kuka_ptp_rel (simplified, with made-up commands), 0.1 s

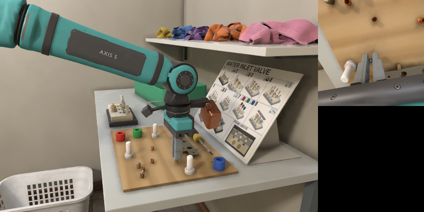R joints 14 11 100 0 70 4, 726 -171 41, 0 0 -100, 32 95 0, 9. Camera 323 -680 376, 54 80 -28, 83 -56 -1

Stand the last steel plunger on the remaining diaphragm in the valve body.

PTP_REL {A1 -1.05, A2 -0.46, A3 -1.16, A4 0.00, A5 1.62, A6 1.05}
GRIP(0.0)
